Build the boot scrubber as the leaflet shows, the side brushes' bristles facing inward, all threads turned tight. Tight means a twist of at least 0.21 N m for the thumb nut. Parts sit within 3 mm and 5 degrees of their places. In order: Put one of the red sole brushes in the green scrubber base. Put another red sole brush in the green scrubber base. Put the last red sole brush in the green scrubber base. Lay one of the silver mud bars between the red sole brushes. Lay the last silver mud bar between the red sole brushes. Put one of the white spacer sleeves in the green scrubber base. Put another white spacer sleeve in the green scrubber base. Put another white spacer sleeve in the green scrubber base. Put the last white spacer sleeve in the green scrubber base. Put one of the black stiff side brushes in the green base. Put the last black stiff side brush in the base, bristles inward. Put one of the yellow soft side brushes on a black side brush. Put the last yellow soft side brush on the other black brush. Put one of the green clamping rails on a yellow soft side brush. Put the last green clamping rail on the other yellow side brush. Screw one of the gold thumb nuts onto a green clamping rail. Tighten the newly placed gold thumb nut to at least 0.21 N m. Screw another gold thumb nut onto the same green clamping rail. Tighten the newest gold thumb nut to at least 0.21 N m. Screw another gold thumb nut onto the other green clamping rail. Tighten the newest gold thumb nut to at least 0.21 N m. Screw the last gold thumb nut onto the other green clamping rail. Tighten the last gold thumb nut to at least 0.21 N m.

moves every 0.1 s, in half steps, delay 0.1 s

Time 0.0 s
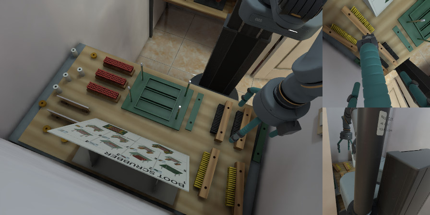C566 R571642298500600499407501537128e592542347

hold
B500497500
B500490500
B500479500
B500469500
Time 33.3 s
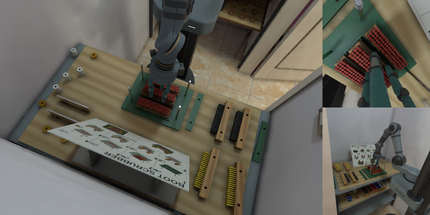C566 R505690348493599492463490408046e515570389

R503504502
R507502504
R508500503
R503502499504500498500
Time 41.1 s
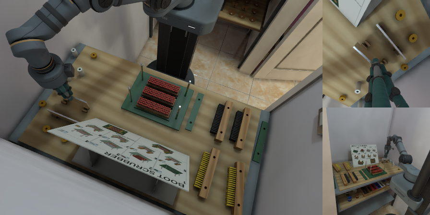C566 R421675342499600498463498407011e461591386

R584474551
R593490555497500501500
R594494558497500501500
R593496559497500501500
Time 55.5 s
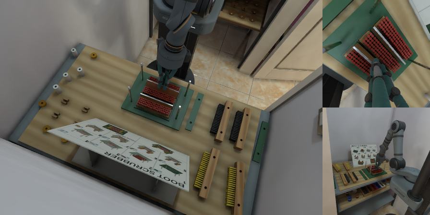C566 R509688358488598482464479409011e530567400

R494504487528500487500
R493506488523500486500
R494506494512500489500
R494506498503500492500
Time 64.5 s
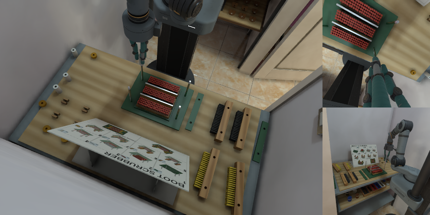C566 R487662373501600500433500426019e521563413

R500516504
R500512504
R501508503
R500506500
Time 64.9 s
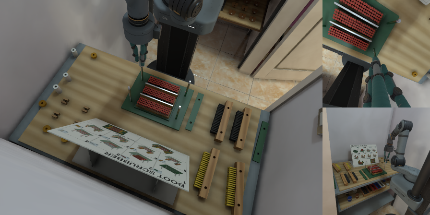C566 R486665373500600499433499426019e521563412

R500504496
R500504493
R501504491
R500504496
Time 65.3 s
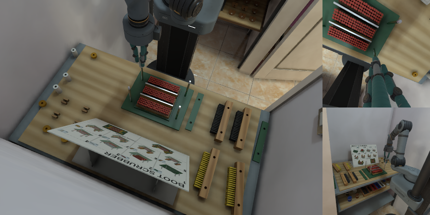C566 R486666373501600500433501426019e520563411

R500506500
hold
R500502500
hold
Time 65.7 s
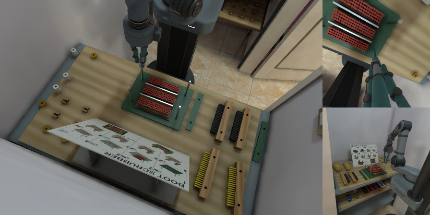C566 R487667373501600499433500426019e520563411

hold
R500514500
R500530500
R500546500
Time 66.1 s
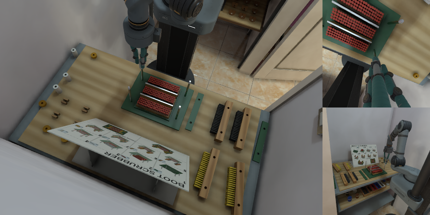C566 R486672373501600500433500426019e519564409

R500558500
R500562500
R501562498
R501560498
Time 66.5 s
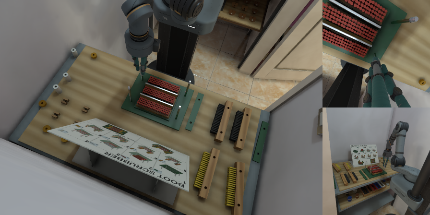C566 R486684373501600500433500426019e512567402

R501556498
R501544498
R501528498
R500512500
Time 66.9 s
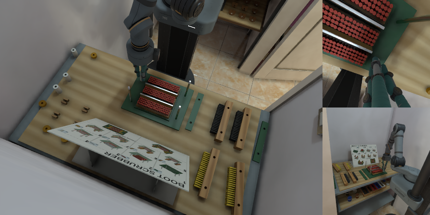C566 R486694373500600500433500426019e507570396

R500502500500500500515
hold
R501502498
hold
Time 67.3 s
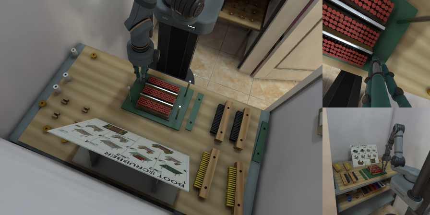C566 R486694373500600500433500426034e507570396

hold
hold
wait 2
R499486502
R497470501
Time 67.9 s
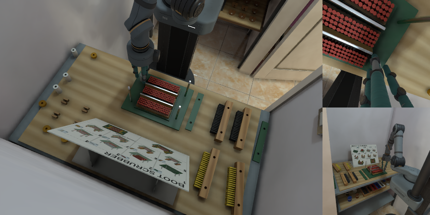C566 R486693373500600500433500426034e508570397

R494452501
R485442505500500500509
R454456516
R421480527
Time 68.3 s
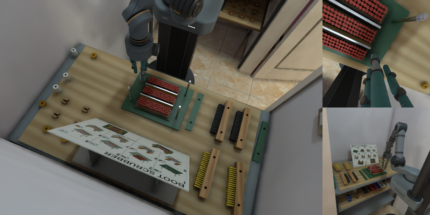C566 R484683374500600499433499426038e510566404

R398500530
R394510525
R395512511
R393510500
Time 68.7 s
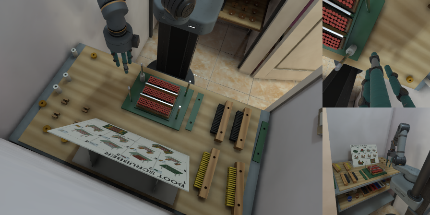C566 R462683379501600500433500426043e493569404

R391508492e426532486
R392506487
R395506485
R394506484
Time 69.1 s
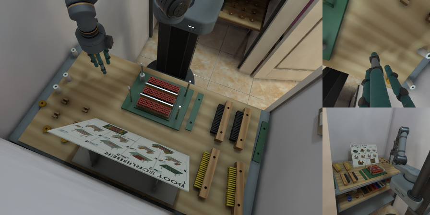C566 R438685377501600500433501426043e476577401

R391506485
R394506484
R400506486
R410506488
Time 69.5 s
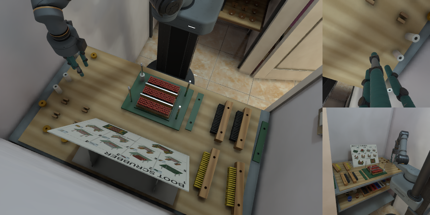C566 R412686374501600500433501426043e458587399

R435504490
R460502491
R482500495
hold
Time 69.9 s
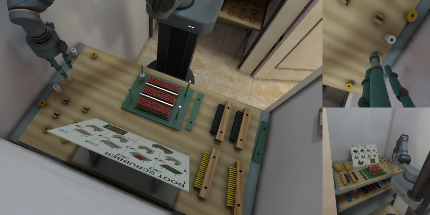C566 R402687372501600500433500426043e450593399

hold
hold
R502508497
R502520494502500501500
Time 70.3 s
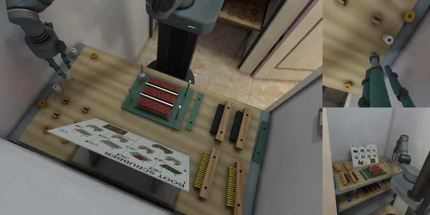C566 R402687372500600500433500426043e450593399

R500534496
R500540496
R501534498
R500522500
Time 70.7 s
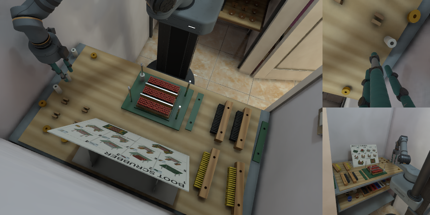C566 R402694371500600500433500426043e449597397

R500512500
hold
hold
R500498500500500500460
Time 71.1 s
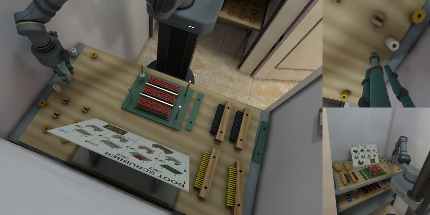C566 R402696371500600500433500426043e449598397

R500500500500500500460
R500500500500500500460
R500500500500500500462
hold
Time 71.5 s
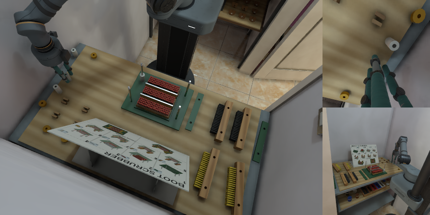C566 R402696371500600500433500426022e449598397

hold
hold
hold
hold
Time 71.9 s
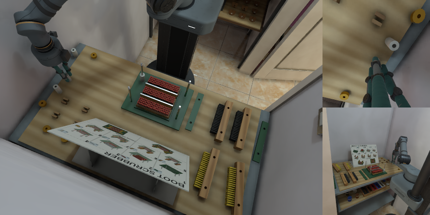C566 R402696371500600500433500426019e449598397

hold
R500488500
R506474499
R524460492
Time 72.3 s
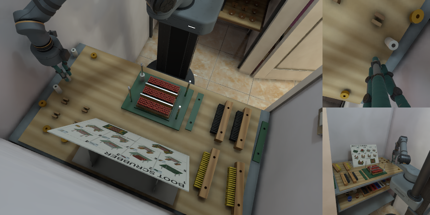C566 R402694371500600500433500426019e450596397

R550452482
R569450473
R583454470
R587456468
